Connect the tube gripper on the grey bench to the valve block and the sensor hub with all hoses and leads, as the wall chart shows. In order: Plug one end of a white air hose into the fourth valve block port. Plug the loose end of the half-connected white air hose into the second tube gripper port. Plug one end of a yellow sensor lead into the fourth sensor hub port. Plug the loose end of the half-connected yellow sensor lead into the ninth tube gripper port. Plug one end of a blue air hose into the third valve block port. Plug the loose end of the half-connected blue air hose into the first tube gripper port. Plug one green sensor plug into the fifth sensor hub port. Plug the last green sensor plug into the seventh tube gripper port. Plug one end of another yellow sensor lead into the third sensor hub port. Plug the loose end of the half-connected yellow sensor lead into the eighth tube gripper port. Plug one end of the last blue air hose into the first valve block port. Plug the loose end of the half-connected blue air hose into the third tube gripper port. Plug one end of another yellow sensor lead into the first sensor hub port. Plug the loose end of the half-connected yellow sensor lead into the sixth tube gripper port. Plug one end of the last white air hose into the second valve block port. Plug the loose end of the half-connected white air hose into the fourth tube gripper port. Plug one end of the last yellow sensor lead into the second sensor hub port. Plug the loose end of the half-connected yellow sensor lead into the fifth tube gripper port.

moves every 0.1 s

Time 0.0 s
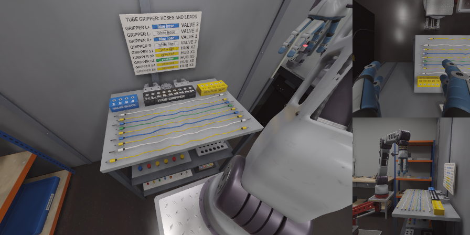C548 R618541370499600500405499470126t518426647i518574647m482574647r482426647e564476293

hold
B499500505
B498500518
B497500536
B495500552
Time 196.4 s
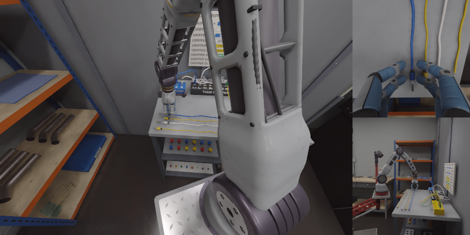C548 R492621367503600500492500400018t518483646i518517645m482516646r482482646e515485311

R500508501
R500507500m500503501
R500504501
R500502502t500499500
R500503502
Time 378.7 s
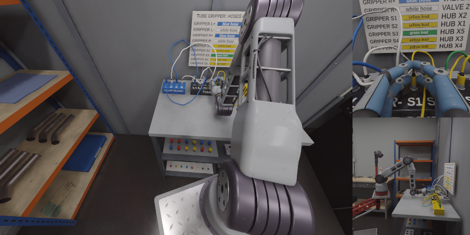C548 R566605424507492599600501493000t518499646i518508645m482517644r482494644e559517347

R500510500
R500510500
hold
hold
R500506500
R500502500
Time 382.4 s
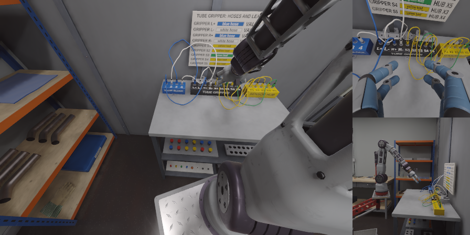C548 R563577376514573566599489492055t518465647i518536646m482536647r482465646e541468268

R500477473502498513500
R499482478503499509500
R500488484503499506500
R500494491
hold
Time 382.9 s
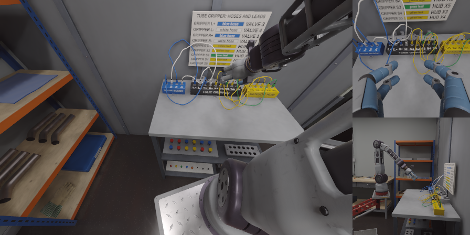C548 R563569368504572570600501493055t518465647i518536646m482536647r482465646e538468252

R500501500
hold
hold
hold
hold
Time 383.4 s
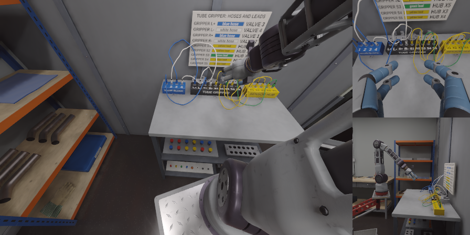C548 R563570368504572569600501493055t518465647i518536646m482536647r482465646e538468252

hold
hold
hold
hold
hold
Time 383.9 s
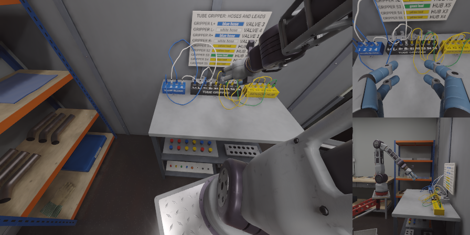C548 R563570368504572569600501493055t518465647i518536646m482536647r482465646e538468252

done
